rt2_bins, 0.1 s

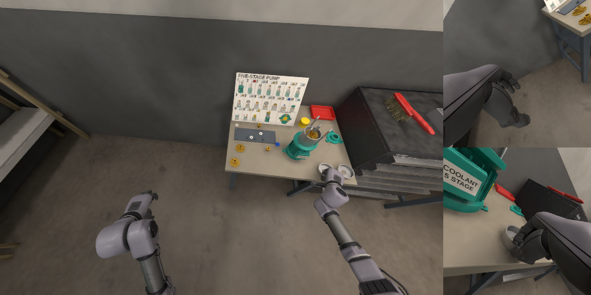R 407 -606 780, 24 -24 -94, 66 -67 34, 0, tips 15 40 124, 21 54 125, 5 54 125, -11 40 65, -27 38 58. L 346 262 915, -1 6 -100, -100 2 1, 59, tips 15 -10 125, 24 -84 126, 5 -84 125, -14 -85 122, -36 -84 109. Base. Camera 225 -9 1574, 48 -7 -87, -14 -99 0

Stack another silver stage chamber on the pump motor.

0 128 128 128 128 128 128 255 128 128 128 128 128 128 128 128 128 128 128 127 128 128 127 128 128 128 128 128 128 96 128 128 128 128 128 128 128 128 128 128 128 128 128 128 128 128 128 128
